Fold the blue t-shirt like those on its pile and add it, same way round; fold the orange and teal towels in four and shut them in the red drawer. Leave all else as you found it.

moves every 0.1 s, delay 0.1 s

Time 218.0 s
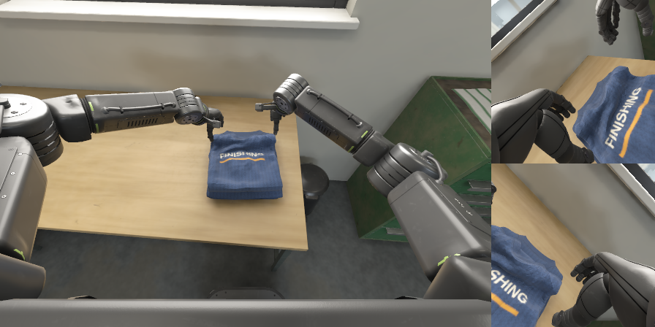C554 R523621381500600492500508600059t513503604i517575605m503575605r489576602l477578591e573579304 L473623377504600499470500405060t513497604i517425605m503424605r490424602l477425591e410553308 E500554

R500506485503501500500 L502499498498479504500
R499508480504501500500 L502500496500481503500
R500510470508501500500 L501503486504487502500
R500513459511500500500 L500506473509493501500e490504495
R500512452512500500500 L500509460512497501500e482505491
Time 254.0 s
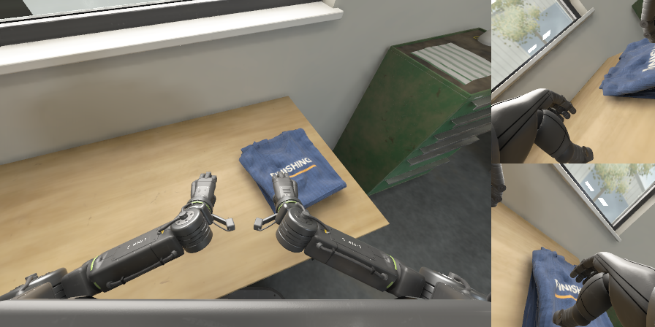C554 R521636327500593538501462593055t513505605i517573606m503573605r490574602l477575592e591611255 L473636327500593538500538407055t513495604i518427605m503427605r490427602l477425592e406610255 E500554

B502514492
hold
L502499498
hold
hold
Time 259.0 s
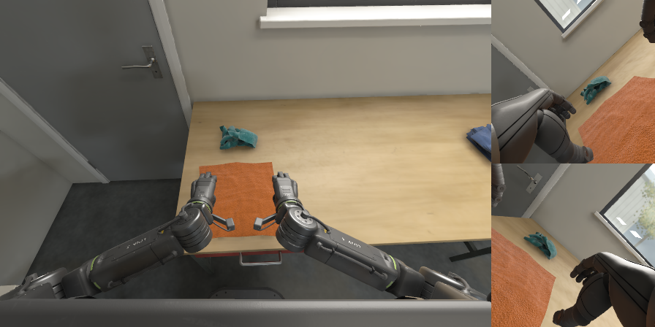C554 R521636327500593538501462593055t513505605i517573606m503573605r490574602l477575592e590611255 L473636327500593538500538407055t513495604i518427605m503427605r490427602l477425592e405610257 E500554

hold
hold
hold
hold
hold
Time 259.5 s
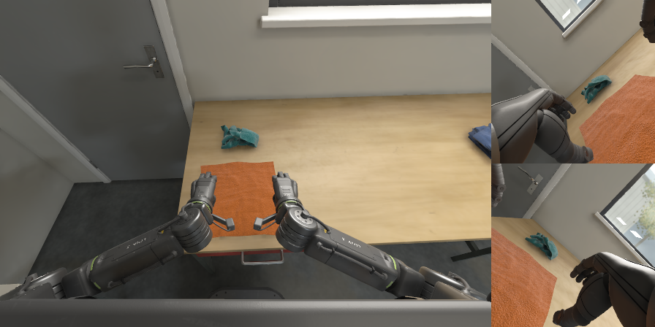C554 R520636327500593538501462593055t513505605i517573606m503573605r490574602l477575592e589611255 L472636327500593538499538407055t513495604i518427605m503427605r490427602l477425592e403610256 E500554

hold
R500503499e500504500 L500503499e500504500
R500511499e500512500 L500511499e500512500
R500521499e500520500 L500520499e500520500
R500527499e500526500 L500527499e500526500
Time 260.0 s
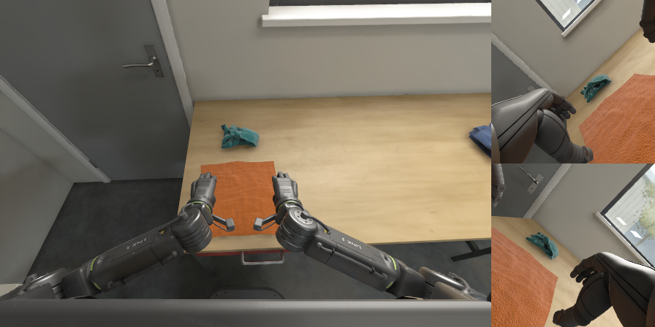C554 R521636327500593538501462593055t513505605i517573606m503573605r490574602l477575592e589610255 L473636327500593538499538407055t513495604i518427605m503427605r490427602l477425592e403609256 E500554

R500529499e500528500 L500529499e500528500
R500526499e500528501 L500526499e500528501
R500518499e500521501 L500518499e500521501
hold
hold
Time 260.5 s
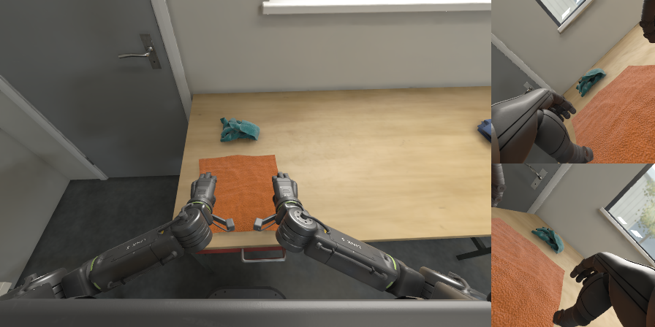C554 R521636326500593538501462593055t513505605i517573606m503573605r490574602l477575592e589610255 L473636327500593538499538407055t513495604i518427605m503427605r490427602l477425592e403609256 E500554

hold
hold
R500502507498500500500t500503500i500499500m500497500r500496500l500497500e495503500 L498502506498500500500t500496500i500503500m500503500r500504500l500502500e503502499
R501504516496500500500t500508500i500493500m500491500r500490500l500492500e490505503 L495504515496500500500t500490500i500508500m500509500r500509500l500508500e506504501
R501506529493500500500t500511500i500490500m500488500r500487500l500489500e487504513 L491506526493500500500t500487500i500512500m500512500r500512500l500511500
R501508539491499500500t500511500i500490500m500490500r500493500l500491500 L487509535491499500500t500496500i500505500m500505500r500505500l500505499
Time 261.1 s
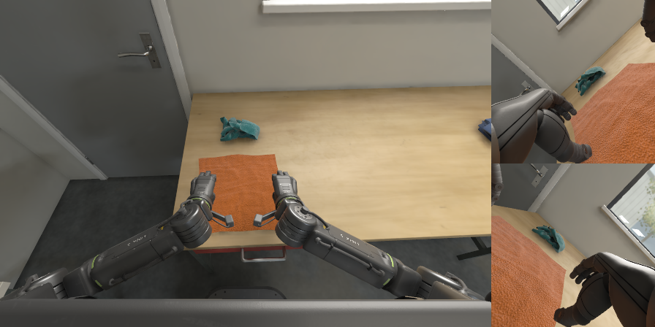C554 R521636330500594535501465594046t513510605i517569606m503568605r490568602l477569592e588611256 L472636330500594535499535406044t513489604i518432605m503432605r490433602l477431592e404610256 E500554

R501509546490499500500t500503500i500495500m500495500r500496500l500496500 L485509541490499500500t500491499i500504500m500502500r500504500l500504500
R501510548489499500500t500503500i500496500m500498500r500498500l500498500 L484510544489499500500t499500500i500503500m500502500l500501500
R501510548489499500500t500503499i500496499m500498500 L484510544489499500500t500497500i500504500m500504500r500503500l500503500
R501509548489499500500t501512497i500492498m500496499 L484510544489500499500t501492499i500506499
R501509548489499500500t500502500i500498500m500499500 L484510544489499499500t502477494i500513497m500506499
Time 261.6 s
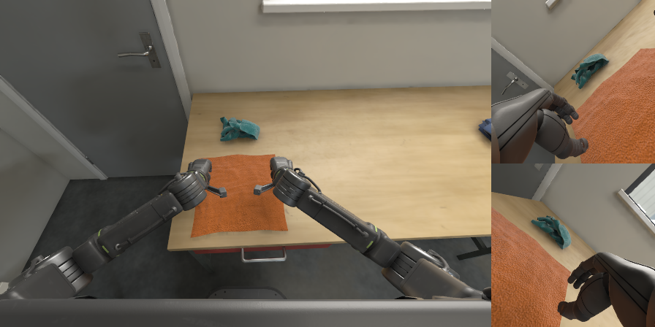C554 R521641347500598521500479598028t513519604i517559605m503559605r490561602l477562592e582611266 L466641345499598521500521402030t513482604i518440605m503439605r490439602l477437592e406609265 E500554

R501510549489500500500i501502500m500501500 L484510544489499499500t500498500i500502500m500501500
R501510549489500500500 L483510544489499500500t499507502i500496501
R501510547489499500500t500497500e476482540 L484509543489500500500t499513503
R501508540491499500500 L486508537490500500500
R501506532493499500500t500499500 L490505529493500500500
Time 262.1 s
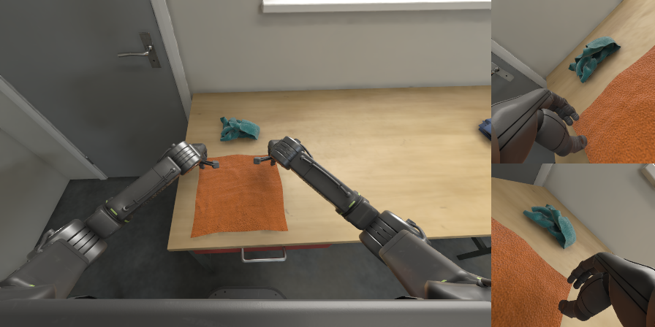C554 R522646366500600505499495600027t513520604i518560605m503559605r490560602l477562592e573606282 L460646363500600505501505400026t513480605i518441605m503441605r490440602l477438592e410605277 E500554

R501503519 L493503517496500500500
hold
hold
hold
hold
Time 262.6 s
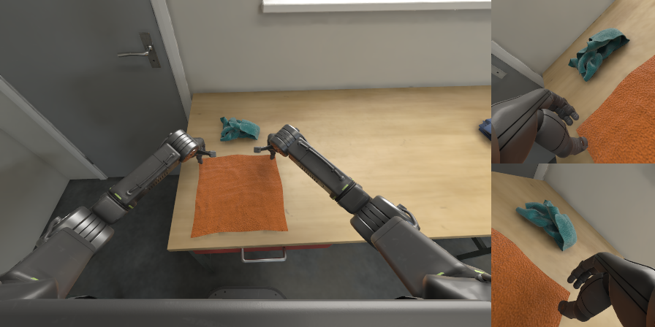C554 R522647372500600500498500600028t513519604i518560605m503560605r490560602l477562592e569602288 L457647368500600500501500400028t513481605i518441605m503441605r490440602l477438592e413602283 E500554

R500500500
hold
R500501499 L501500499
R500503499 L501502499
R500506499 L501506499501500500500
